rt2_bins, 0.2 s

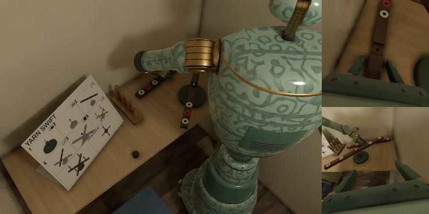R 290 -106 224, 50 71 -49, 82 -57 0, 110. L 473 366 20, 43 -39 -82, -66 -75 1, 62. Base. Camera -690 325 1261, 60 4 -80, 7 -100 0

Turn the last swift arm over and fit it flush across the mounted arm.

0 128 128 128 128 128 128 0 129 127 126 128 128 128 112 128 128 128
